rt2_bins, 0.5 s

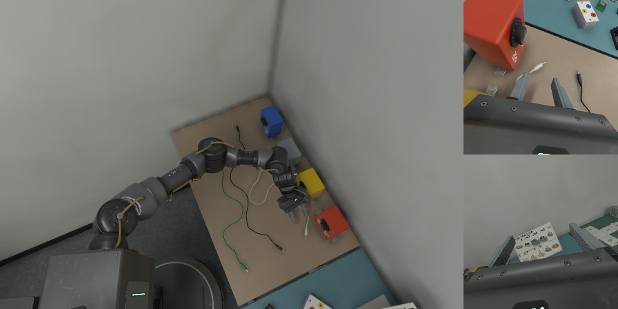R 473 -446 508, 99 13 -7, 12 -98 -13, 110. L 651 310 81, 31 -59 -75, -89 -46 -1, 45. Base. Camera 396 77 1200, 0 43 -90, 100 -7 -3

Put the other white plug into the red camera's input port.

0 128 128 128 128 128 128 0 130 122 126 128 128 121 151 128 128 128
